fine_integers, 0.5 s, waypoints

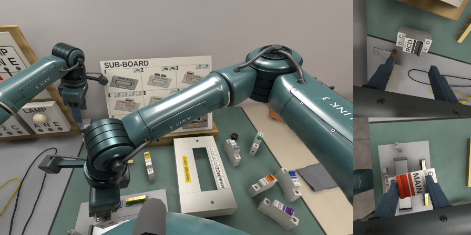R 273 143 153, 1 35 -94, 98 16 7, 47. L 591 281 156, -2 22 -97, -100 -6 0, 61. Base. Head -7 43. Camera 112 -10 540, 73 -9 -68, -13 -99 0
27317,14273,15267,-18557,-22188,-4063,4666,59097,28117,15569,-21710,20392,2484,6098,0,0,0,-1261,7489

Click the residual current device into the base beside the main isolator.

24364,17568,11001,-19421,-20212,-4089,3700,59075,28103,15544,-21691,20406,2477,6098,-10,14,0,-1278,7486
